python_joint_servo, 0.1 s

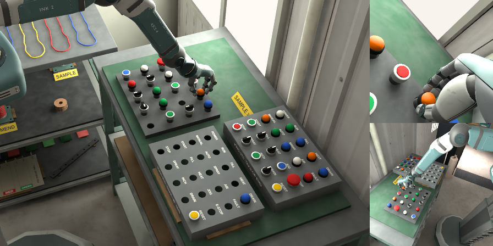R joints 5 85 67 -9 0, 712 -43 61, 0 0 -100, 100 -9 0, 22, tips 15 27 124, 21 63 125, 4 65 125. Torso joints 939. Camera -113 -1072 1276, 41 56 -72, 82 -58 2
arm.servo_j([0.089, 1.480, 1.176, -0.160, -0.001])
arm.gripper.move(0.022)
arm.move_thumb(0.015, 0.027, 0.124)
arm.move_index(0.021, 0.063, 0.125)
arm.move_middle(0.004, 0.065, 0.125)
torso.move(0.939)

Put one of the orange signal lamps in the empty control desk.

arm.servo_j([0.089, 1.469, 1.187, -0.161, -0.001])
arm.gripper.move(0.007)
arm.move_thumb(0.016, 0.039, 0.122)
arm.move_index(0.021, 0.056, 0.124)
arm.move_middle(0.004, 0.062, 0.124)
